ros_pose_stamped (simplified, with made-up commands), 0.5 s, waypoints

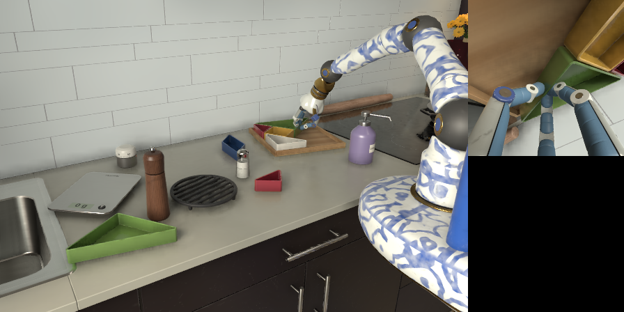R 724 -127 38, 49 7 -87, 76 45 47, 0, tips 0 -11 145, 5 3 145, -5 4 146. Base. Camera -367 824 500, 79 -48 -38, -52 -85 -1
pose: {position: {x: 0.7245, y: -0.1265, z: 0.0377}, orientation: {x: 0.499, y: 0.828, z: 0.163, w: 0.197}}
gripper: {position: 0.0000}
thumb: {thumb_x: 0.0000, thumb_y: -0.0107, thumb_z: 0.1446}
index: {index_x: 0.0050, index_y: 0.0033, index_z: 0.1455}
middle: {middle_x: -0.0047, middle_y: 0.0044, middle_z: 0.1456}
base: {forward: 0.0000, left: 0.0000, turn_left: 0.000}

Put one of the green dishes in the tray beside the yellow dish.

pose: {position: {x: 0.7249, y: -0.1266, z: 0.0358}, orientation: {x: 0.499, y: 0.827, z: 0.165, w: 0.198}}
gripper: {position: 0.0053}
thumb: {thumb_x: 0.0000, thumb_y: -0.0143, thumb_z: 0.1449}
index: {index_x: 0.0079, index_y: 0.0050, index_z: 0.1455}
middle: {middle_x: -0.0075, middle_y: 0.0062, middle_z: 0.1457}
